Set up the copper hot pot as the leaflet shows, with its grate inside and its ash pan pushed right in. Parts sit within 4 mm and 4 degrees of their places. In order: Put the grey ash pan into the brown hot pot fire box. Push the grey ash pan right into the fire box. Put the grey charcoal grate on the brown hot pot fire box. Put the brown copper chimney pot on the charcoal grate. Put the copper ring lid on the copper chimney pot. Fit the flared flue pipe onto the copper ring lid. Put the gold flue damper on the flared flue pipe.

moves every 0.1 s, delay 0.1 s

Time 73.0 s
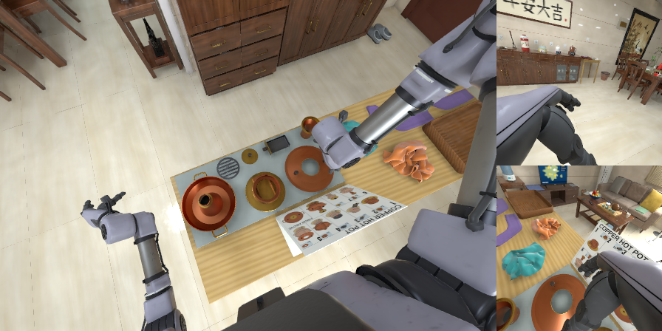C572 R573657316496590543577530444096t515488623i526605624m505606625r484606622l460602603e585532309 L367671272474572564594503535096t515512623i526395624m505394625r484394622l460398603e446647181

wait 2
Rr501490501l500498501
Rr504458494l505476507
Rr505436467l511447495
Rr504447447l512439467
Rr501476456l508460453
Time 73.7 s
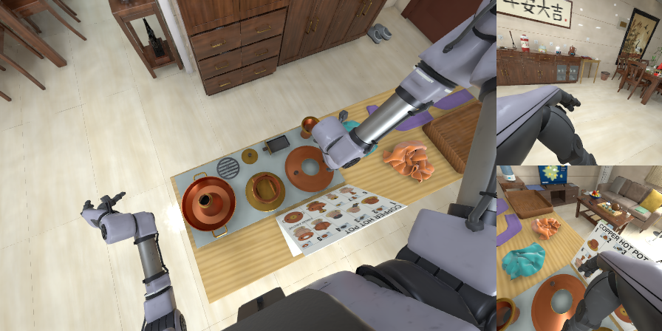C572 R573657316496590543577530444096t515488623i526605624m505606625r488551605l469563607e585532309 L367671272474572564594503535096t515512623i526395624m505394625r484394622l460398603e446647181

Rr500496477l502488464
Rr500499493l499501484
Rr500500495l500501494
hold
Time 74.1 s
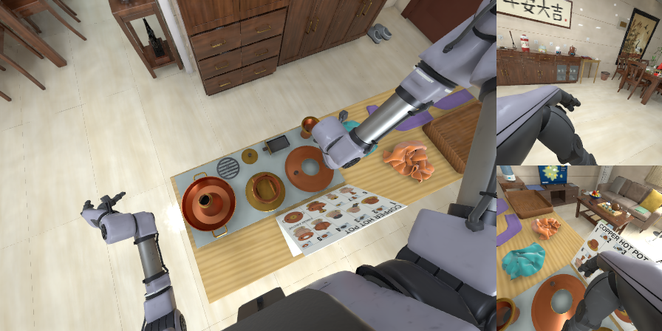C572 R573657316496590543577530444096t515488623i526605624m505606625r489539569l473538562e585532309 L367671272474572564594503535096t515512623i526395624m505394625r484394622l460398603e446647181

R501499503501501500500
R503497506502502501500r500500499
R504496510502503502500
R506494514503505503500
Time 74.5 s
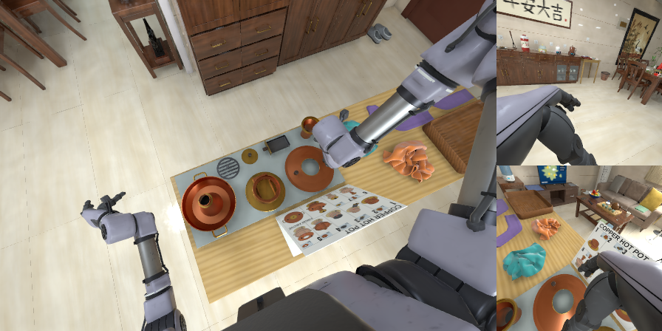C572 R574656317496589545575532443096t515488623i526605624m505606625r489540566l473538560e588532307 L367671272474572564594503535096t515512623i526395624m505394625r484394622l460398603e446647181

R508493518505506504500
R511491520506507505500
R513491522506508505500
R515490523506510506500
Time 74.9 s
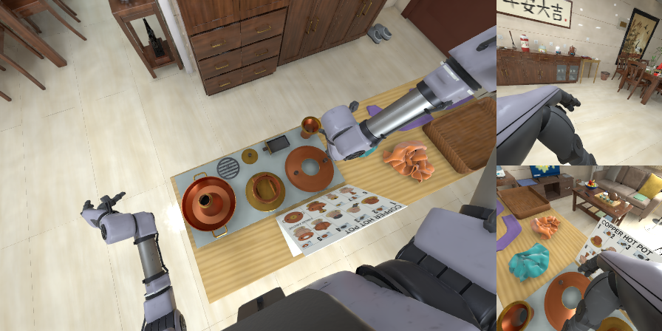C572 R578652325495586551568541438096t515488623i526605624m505606625r489540566l473538560e601532302 L367671272474572564594503534096t515512623i526395624m505394625r484394622l460398603e446647181

R517489524506511507500
R519490523507512508500
R520492522507512509500
R521494520506512510500
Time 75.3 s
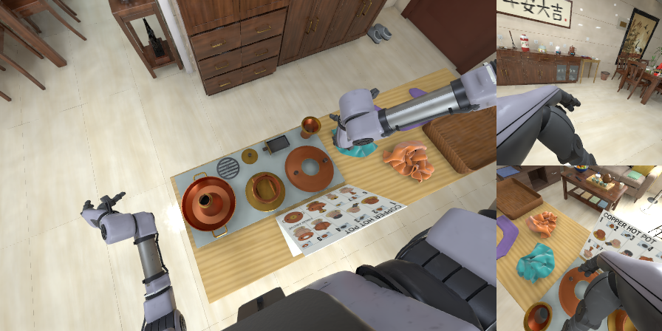C572 R585648336495580559552553433096t515488623i526605624m505606625r489540566l473538560e619538292 L367671272474572564594503534096t515512623i526395624m505394625r484394622l460398603e446647181

R521496518505513511500
R519500516505514513500
R516504513504513513500
R513508511503512514500
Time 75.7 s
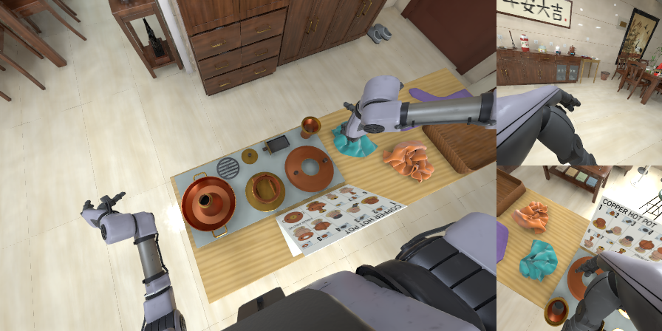C572 R593646343494576565531564429096t515488623i526605624m505606625r489540566l473538560e631548282 L367671272474572564594503534096t515512623i526395624m505394625r484394622l460398603e446647181

R507512509503511515500
R502517507502511516500e512561472
R503523504499512514500
R514531497495514508500
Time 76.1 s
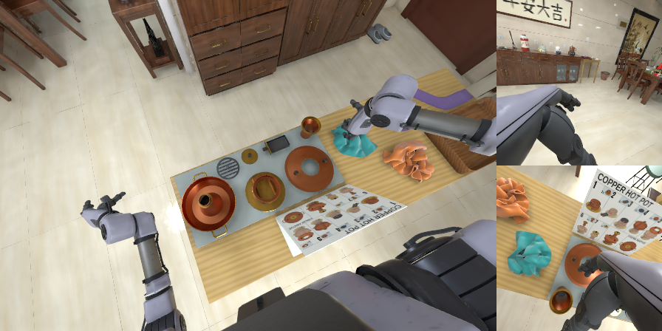C572 R596652347489572569500569428096t515488623i526605624m505606625r489540566l473538560e640578266 L367671272474572564594503535096t515512623i526395624m505394625r484394622l460398603e446647181

R522542488491517503500
R524548479487518500500
R515549472484516501500
R506548469483514501500
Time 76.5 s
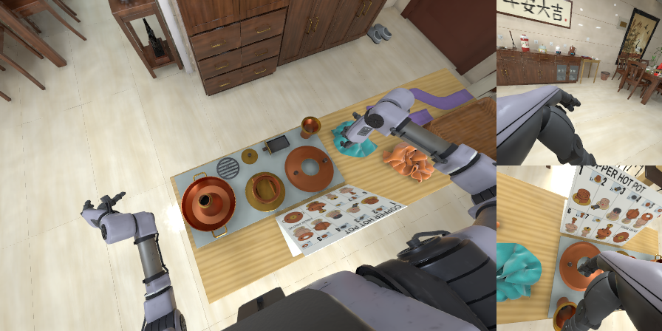C572 R604670340500581559479557421096t515488623i526605624m505606625r489540566l473538560e634601259 L367671272474572564594503535096t515512623i526395624m505394625r484394622l460398603e446647181

R498547467482512501500
R491543466482510501500
R487537466482508501500
R484532467483507502500
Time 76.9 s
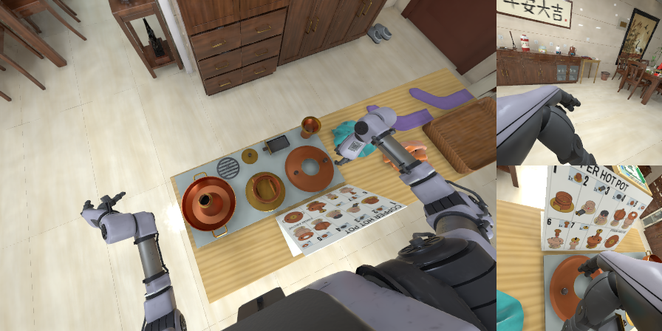C572 R604688327505592538465538414096t515488623i526605624m505606625r489540566l473538560e625616256 L367671272474572564594503535096t515512623i526395624m505394625r484394622l460398603e446647181

R481528470485505502500
R481523474487504501500
R482517478488503501500
R485512483490501501500
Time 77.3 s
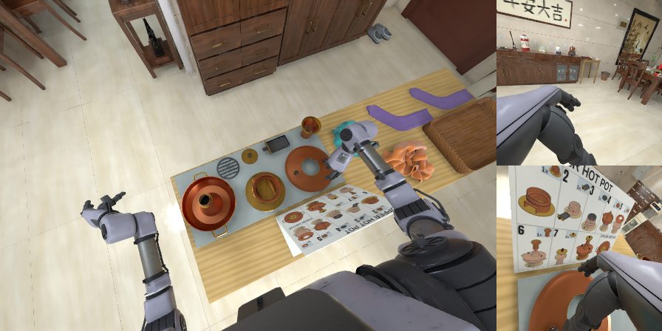C572 R596701312505599514457515411096t515488623i526605624m505606625r489540566l473538560e611629254 L367671272474572564594503535096t515512623i526395624m505394625r484394622l460398603e446647181

R488509487493500501500
R493506492496501501500
R497502497
hold
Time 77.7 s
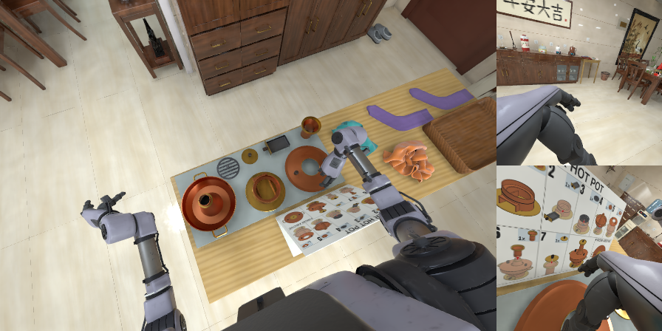C572 R591705307503600505456506410096t515488623i526605624m505606625r489540566l473538560e608632253 L367671272474572564594503535096t515512623i526395624m505394625r484394622l460398603e446647181

R500500500
hold
hold
B499499503
B497495510
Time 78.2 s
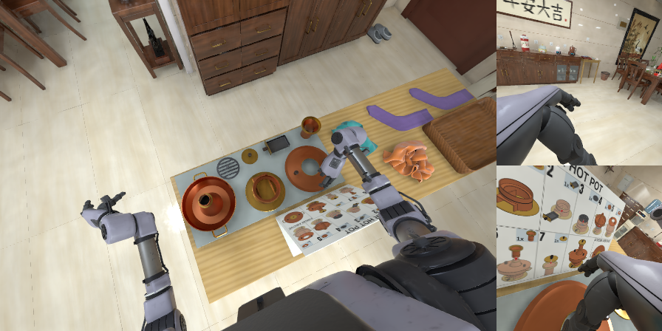C572 R591705307503600505456506410096t515488623i526605624m505606625r489540566l473538560e608632253 L367671272474572564594503535096t515512623i526395624m505394625r484394622l460398603e446647181

B495490520
B493486529
B491482539
B488477547
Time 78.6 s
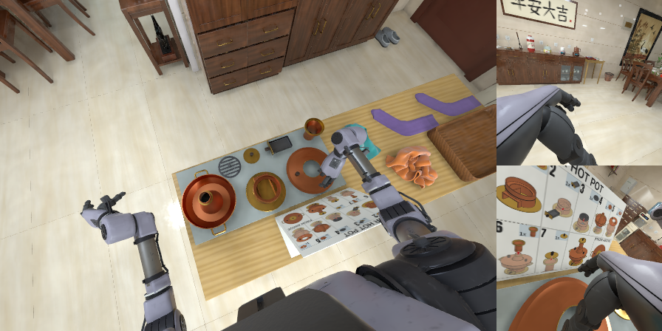C571 R592708313503600505457506410096t515488623i526605624m505606625r489540566l473538560e610636261 L369675274473572564593503536096t515512623i526395624m505394625r484394622l460398603e450650183

B487473555
B485469562
B484467567
B483464574
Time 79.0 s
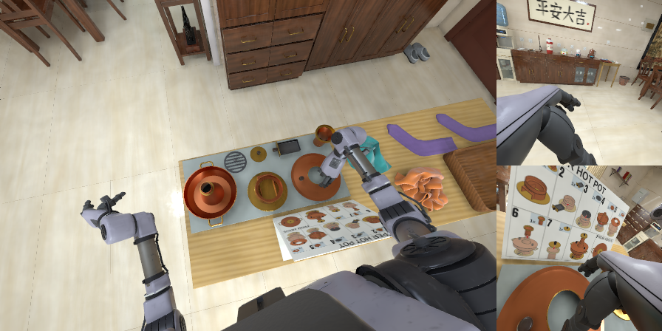C572 R592707308503600505460506408096t515488623i526605624m505606625r489540566l473538560e611634257 L370673261471572563592503539096t515512623i526395624m505394625r484394622l460398603e456649172

B483463577
B482460581
B481460582
B481459585
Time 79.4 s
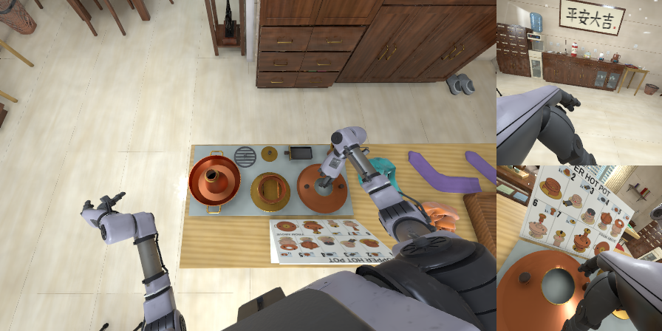C571 R590709314503600505461506408096t515488623i526605624m505606625r489540566l473538560e610636264 L368675267471572563592503539096t515512623i526395624m505394625r484394622l460398603e455650178

B481459584
B481460581
B482461578
B483463575
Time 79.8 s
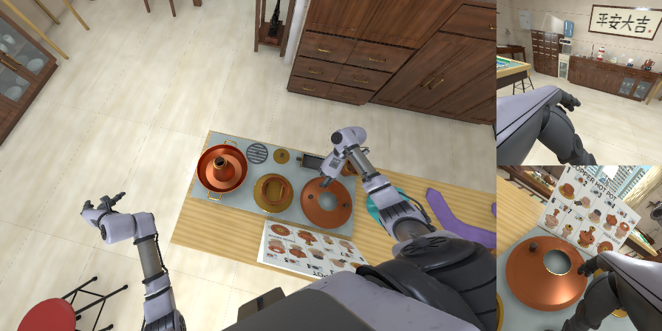C572 R587708307503600505461506408096t515488623i526605624m505606625r489540566l473538560e607636257 L365675261471572563592502539096t515512623i526395624m505394625r484394622l460398603e451650172

B484465572
B485468566
B486472558
B488476550
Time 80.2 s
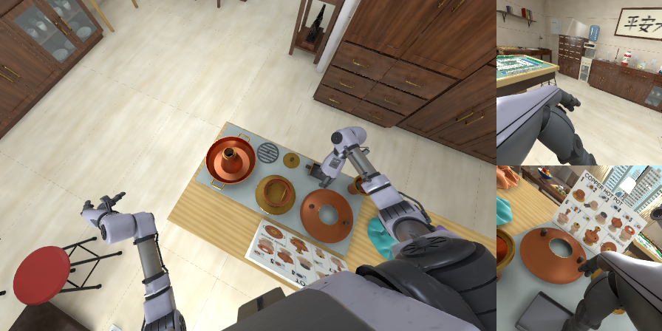C571 R589709312503600505459506409096t515488623i526605624m505606625r489540566l473538560e607636260 L366675268472572563593503538096t515512623i526395624m505394625r484394622l460398603e450650179

B490480542
B492484534
B493488525
B496493515
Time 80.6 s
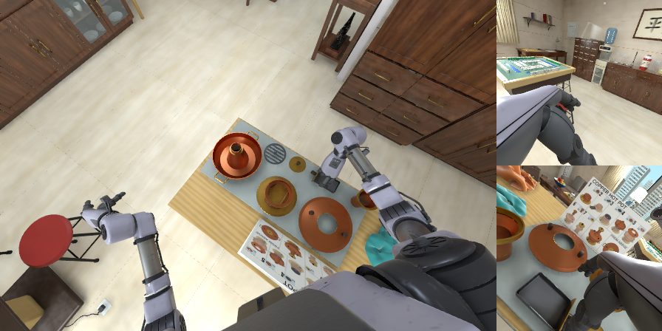C572 R586708311503600505456506410096t515488623i526605624m505606625r489540566l473538560e602636258 L361675276474572564594503535096t515512623i526395624m505394625r484394622l460398603e441650184

hold
hold
hold
hold
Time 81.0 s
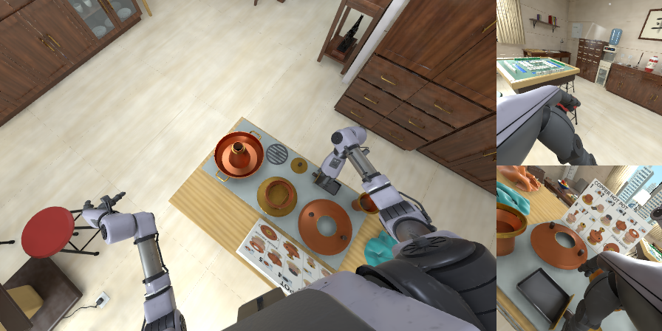C572 R586708310503600505454506411096t515488623i526605624m505606625r489540566l473538560e601636255 L361675279475572565594503533096t515512623i526395624m505394625r484394622l460398603e438650186

hold
hold
R501506499499502500500t500502501i500498501m500498500
R504514498499505501500t500505501i500495501m500495500
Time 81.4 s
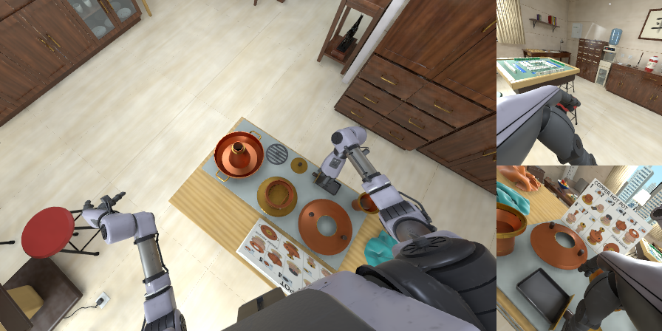C572 R586709310503600505454506411096t515488623i526605624m505606625r489540566l473538560e601636256 L361675279475572565594503533096t515512623i526395624m505394625r484394622l460398603e438650186

R506523497498509502500t500504501
R507528496497512503500t500504501i500495500m500495500
R506525497498510502500t500505500i500495500m500495500
R504518498499506501500t500504500i500498500m500499500
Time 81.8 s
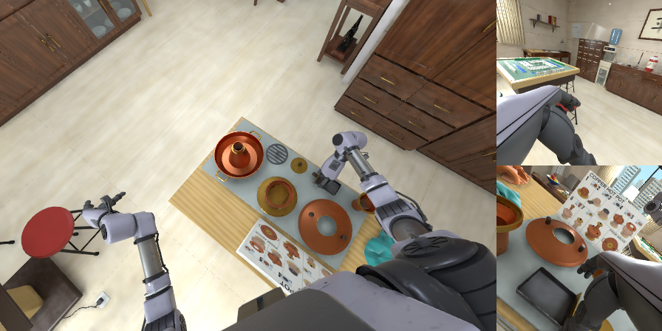C572 R589719308500600501442501419092t515493624i525599625m505601625r489540566l473538560e598637258 L361675279475572565594503533096t515512623i526395624m505394625r484394622l460398603e438650186

R502509499t500510501i500497501m500496500r500500499l500500499
R501502500500501500500t500501500i500499500m500499500r500501500
Rt500506501i500497500m500497500r500500499
Rt500497499i500500499m500499500r500500501
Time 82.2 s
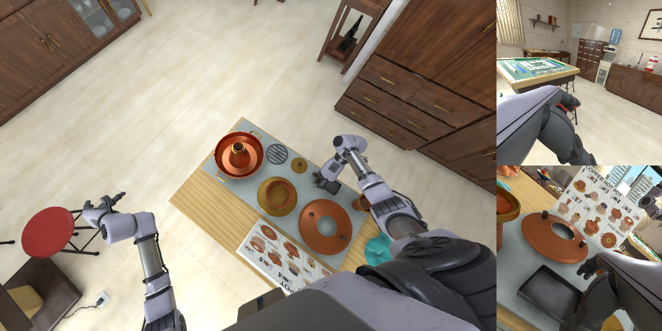C572 R589722308500600500439500421082t515500625i525595626m505597625r489540566l473538559e597637259 L361675279475572565594503533096t515512623i526395624m505394625r484394622l460398603e438650186

R500501500
R500504500
R499509500i500501500
R499515500
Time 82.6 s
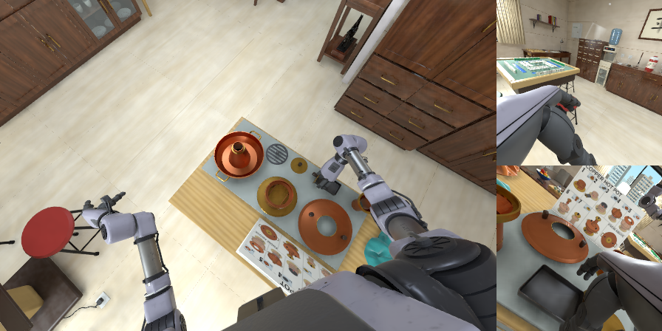C572 R590723308500600500439500421083t515498624i525596625m505596625r489540566l473538559e597637259 L361675279475572565594503533096t515512623i526395624m505394625r484394622l460398603e438650186

R499519500t500504500i500497500m500498500
R499517500t500507500i499493500m500495500
R499512500t500510500i499490500m500492500
R500506500t500511500i499489500m500490500
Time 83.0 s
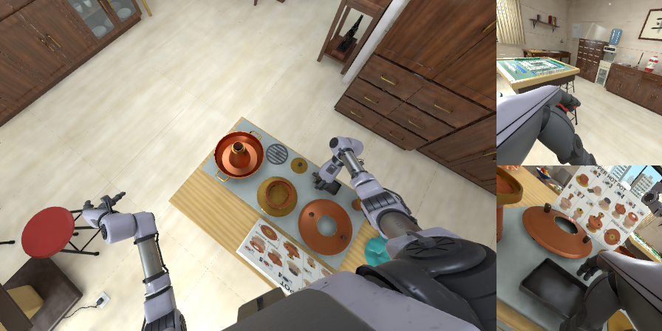C572 R589730308500600500439500421078t515501624i525593625m505595625r489540566l473538559e591639263 L361675279475572565594503533096t515512623i526395624m505394625r484394622l460398603e438650186

Rt500502500i499489500m500489500
Ri499489500m500488500
Rt500503500i500499500m500501500
Rt501519500i500496500m500497499r500500498l500500499
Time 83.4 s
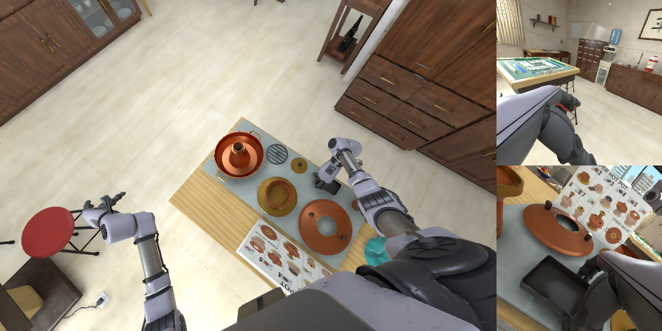C572 R589731307500600500439500421065t515503624i524582625m505583626r489540566l473538559e589639264 L361675279475572565594503533096t515512623i526395624m505394625r484394622l460398603e438650186

Rt502534497i499491499m500493498r500500497l500500497
R500499500t503540493i499483498m500485496
R499495499t503537493i499481498m500483496r500500497
R500489500500501500500i498480498m500482496r500500497l500500498
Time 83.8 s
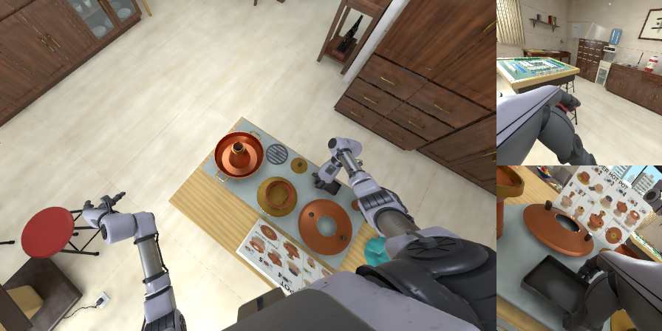C572 R589731308500600500439500421062t514508624i524585625m505585625r489540564l473538556e590639263 L361675279475572565594503533096t515512623i526395624m505394625r484394622l460398603e438650186

R500483501500506500500l500500498
R498479502501511500500r500500497l500500498
R496480502502515500500l500501498
R495484502502517501500r500501497l500501498
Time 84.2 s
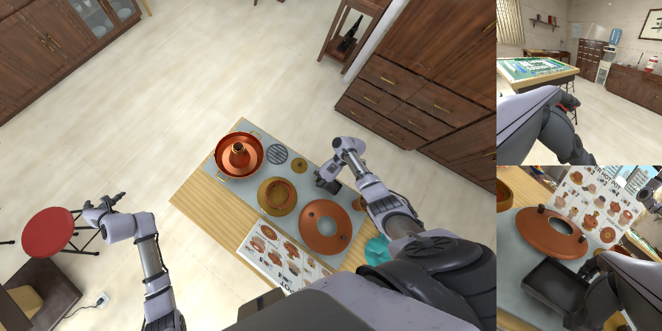C572 R589724308501600501431501428062t514508624i524585625m505585625r489540560l473538554e599636257 L361675279476572565594503533096t515512623i526395624m505394625r484394622l460398603e438650186

R493486504502518501500
R492487505502518501500
R490489505502519501500t504536493r500501498l500501498
R489490505502519501500
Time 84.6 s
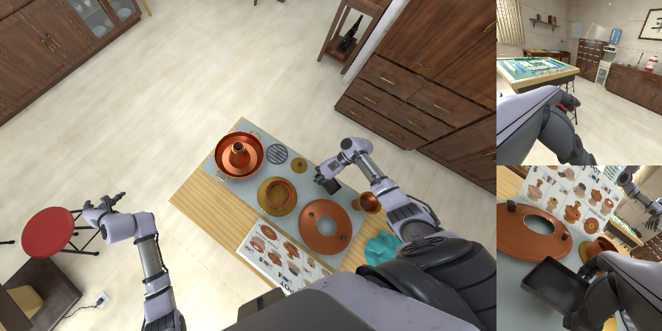C572 R586719310501600504416503445062t514508624i524585625m505585625r488541558l473539553e606633253 L361675279476572565594503533096t515512623i526395624m505394625r484394622l460398603e438650186

R488490506502519501500
R488491507502519500500r500501499l500501500
R488492507502519500500
R487493507503518501500
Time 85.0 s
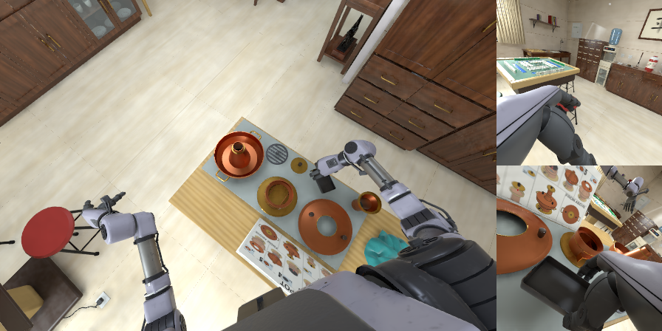C572 R581714313503600506403504474062t515508624i524585625m505585625r488542556l472540551e613629247 L361675279476572565594503533096t515512623i526395624m505394625r484394622l460398603e438650186

R487494507503518501500
R488495507502518500500
R486497507502518500500
R485498506503518500500
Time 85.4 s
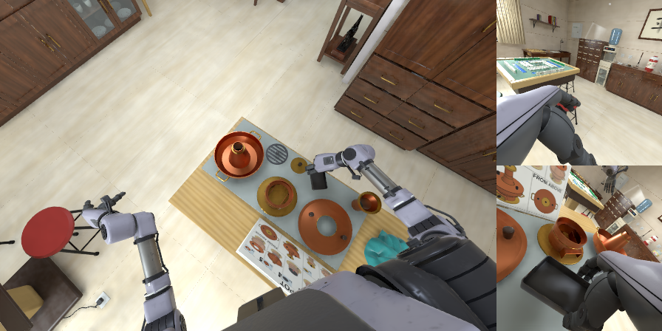C572 R576712315504600509400504498062t515508625i524585625m505585625r488543556l472540551e614628244 L361675279475572565594503533096t515512623i526395624m505394625r484394622l460398603e438650186

R485499506503519500500
R486500506503519500500
R485502506502518500500
R485503505502518500500
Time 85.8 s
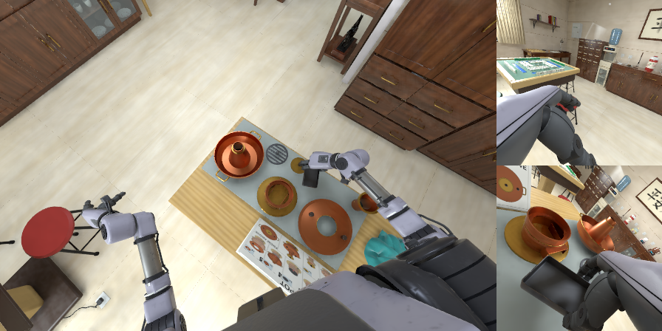C572 R569712319507599511404504528062t515508625i524585625m505585625r488543556l472540551e609633236 L361675279475572565594503533096t515512623i526395624m505394625r484394622l460398603e438650186

R486504505503518500500
R487506505503518500500
R488508505503518500500
R488510505503518500500
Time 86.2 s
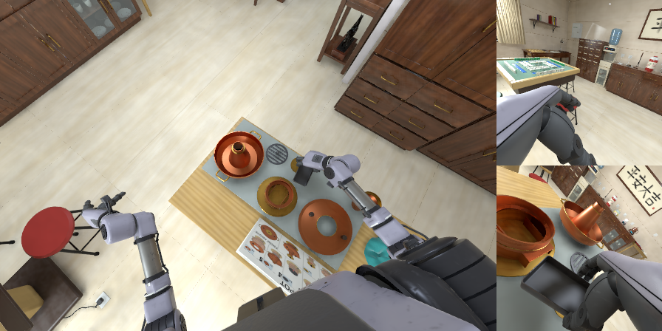C572 R564714321510599512415502553062t515508625i524585625m505585625r488543556l472540551e599640230 L361675279475572565594503533096t515512623i526395624m505394625r484394622l460398603e438650186

R491513503502517500500
R493514502502515500500
R496514501502510499500
R498512501501506499500
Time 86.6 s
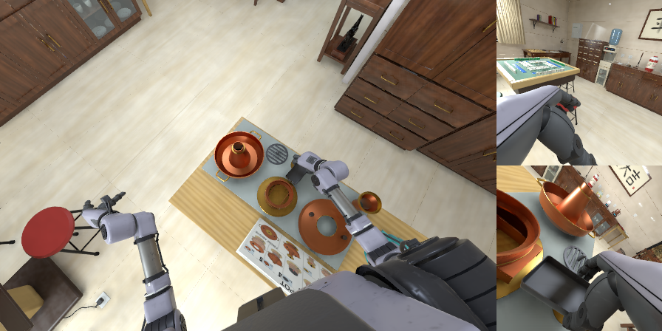C571 R569719322512599512429500571062t515508625i524585625m505585625r488543556l472540551e598644226 L371674277475572564594503534096t515512623i526395624m505394625r484394622l460398603e448650185

R500507501
hold
R500500500
hold
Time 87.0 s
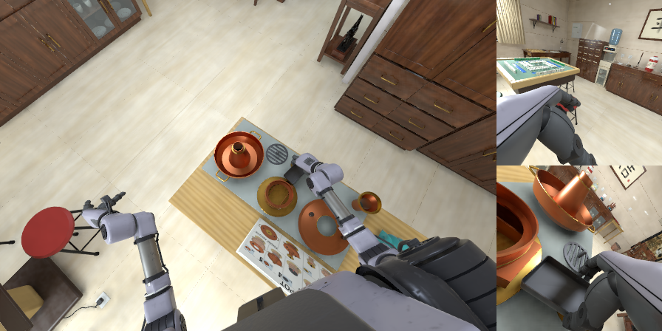C572 R560723322513598512433500574062t515508625i524585625m505585625r488543556l472540551e587646226 L361675279475572565594503533096t515512623i526395624m505394625r484394622l460398603e438650186

R499500499
R497502496499500502500
R494504493498500504500
R498504492498500503500
R502502493
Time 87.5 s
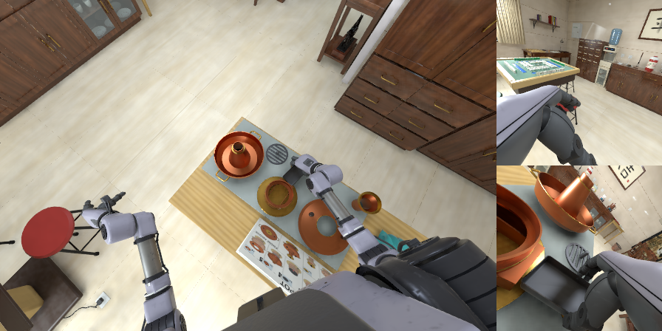C572 R558724320510599510433499574062t515508625i524585625m505585625r488543556l472540551e586646225 L361675279475572565594503533096t515512623i526395624m505394625r484394622l460398603e438650186

R501500493499499501500
R497500494499498501500
R492501496499494500500
R489502498499490500500
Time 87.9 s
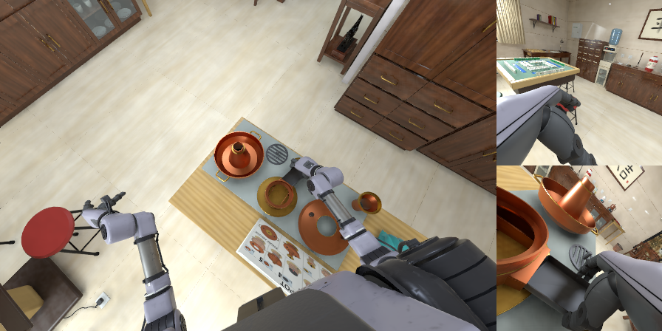C572 R557724318509599510431499573062t516509625i524585625m505585625r488543556l472540551e587646224 L361675279475572565594503533096t515512623i526395624m505394625r484394622l460398603e438650186

R486503497498489501500
R486503494497491503500
R486505489494494505500
R486508486492497507500
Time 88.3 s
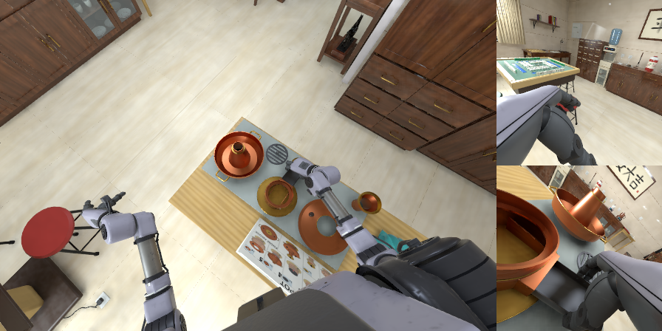C572 R552726317506599508423499563062t516508625i524585625m505585625r488543556l472540551e585646226 L361675279475572565594503533096t515512623i526395624m505394625r484394622l460398603e438650186

R486509484491499507500
R487508484492500506500t502527496i499484499m500487498
R492504489t500509500i500495500m500495500
R497502496t500499500i500501500m500501500
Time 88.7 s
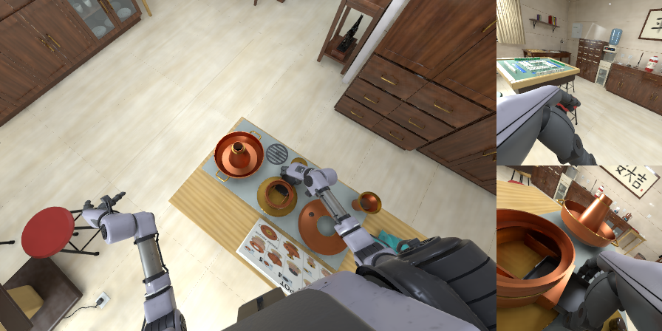C572 R546730309496600496421499561062t515508624i524585625m505585625r488543556l472540551e583647227 L361675279475572565594503533096t515512623i526395624m505394625r484394622l460398603e438650186

hold
Rt501500500i500501500m500501500
Rt501500500i500501500m500501500
Rt501498500i500503500m500503500
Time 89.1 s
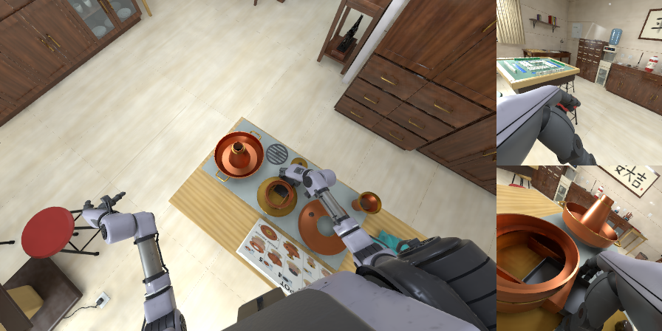C572 R545730309496600496421499561067t515506624i524587625m505587625r488543556l472540551e583647226 L361675279475572565594503533096t515512623i526395624m505394625r484394622l460398603e438650186

Rt501493500i501507500m500507500r500499503l500499502
Rt500491500i501509500m500509500r500498506l501498505
Rt500494500i501506500m500505500r500498508l501498506
R500498500t499499500i500501500m500501500l500499505
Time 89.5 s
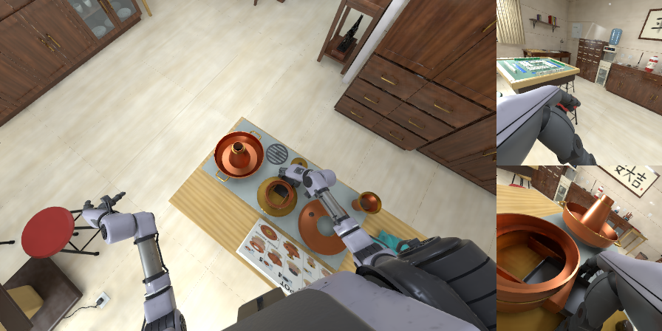C572 R545730309496600496421499561083t515497624i525596626m505595625r489541561l473538556e583647227 L361675279475572565594503533096t515512623i526395624m505394625r484394622l460398603e438650186

R500492500r500499504l500499503
R500484501l500500502
R502479508502500502500t500501500r500500502
R503478516505500505500l500500501
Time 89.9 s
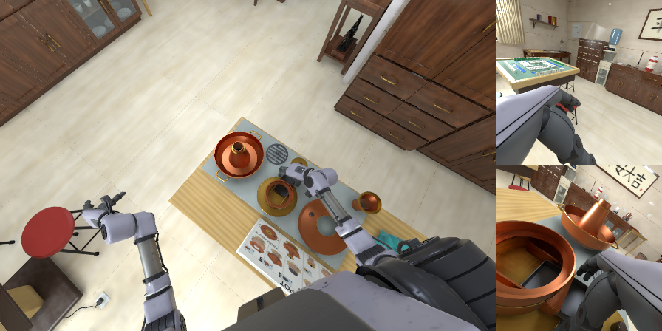C572 R545724310495600497421498561081t515499624i525595626m505595625r489540565l473538559e586646226 L361675279475572565594503533096t515512623i526395624m505394625r484394622l460398603e438650186

R505483528509500509500
R506490537511500511500
R507496539512500511500
R506501533511500510500
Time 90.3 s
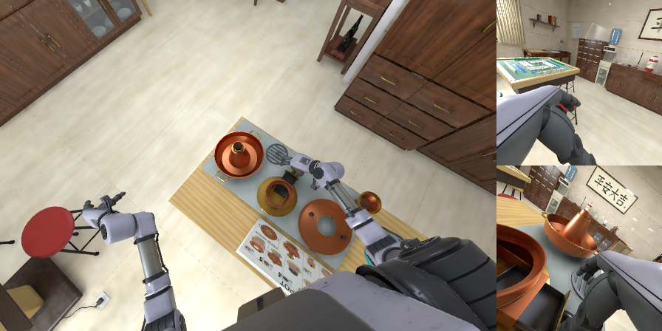C572 R547719322483598510422481560080t515499624i525594626m505595625r489540566l473538559e592644232 L361675279475572565594503533096t515512623i526395624m505394625r484394622l460398603e438650186

R503511519507500507500
R499518506
R491515492501500501500
R487506484
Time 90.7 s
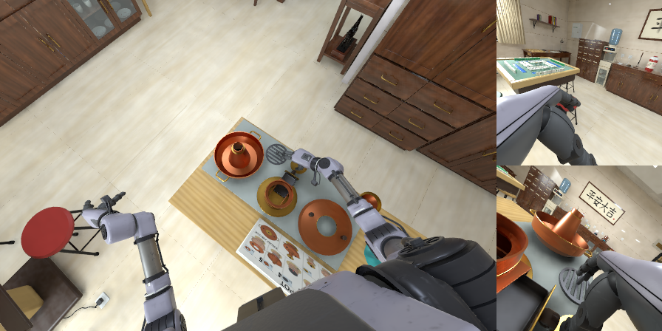C572 R546724328475595518424469557080t514499624i525594626m505595625r489540566l473538559e591644240 L361675279475572565594503533096t515512623i526395624m505394625r484394622l460398603e438650186

R486501480
R485500479
R487501482t501500500
R490501486
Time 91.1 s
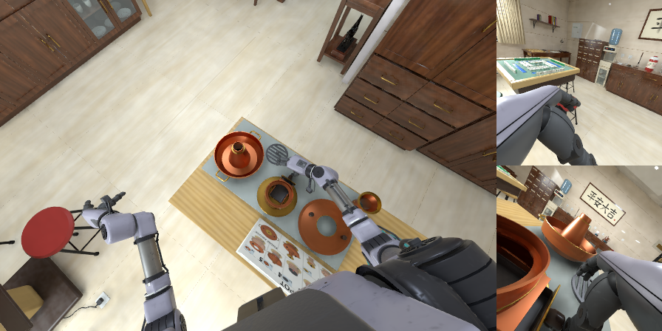C572 R541725320475595518424469557080t514499624i525594626m505595625r489540566l473538559e589645232 L361675279475572565594503533096t515512623i526395624m505394625r484394622l460398603e438650186

R494500493
Rt501500500
hold
R500500499
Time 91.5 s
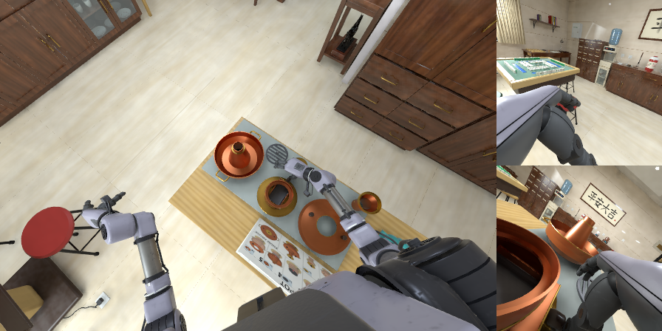C572 R539725319475595518424469557081t514499624i525594626m505595625r489540566l473538559e588646230 L361675279475572565594503533096t515512623i526395624m505394625r484394622l460398603e438650186

R500499499t502501500
R501494501
R502487503t502502500i500499500m500498500
R503482505500498499500t501505500i500495500m500495500
R503480507502496498500t500508500i499492500m500492500
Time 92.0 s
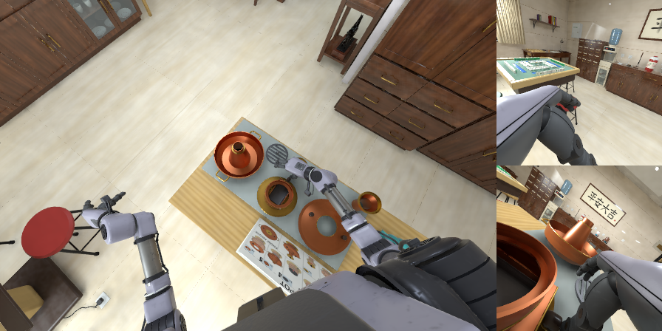C572 R540721319475595518424469557078t516500624i525594626m505594625r489540566l473538559e590645229 L361675279475572565594503533096t515512623i526395624m505394625r484394622l460398603e438650186

R502483509503492495500t499510500i499490500m500490500
R500487511505488493500t499511500i499489500m500489500
R497490514506486493500t500512500i499489500m500489500
R497493516506485492500t500511500i499489500m500488500
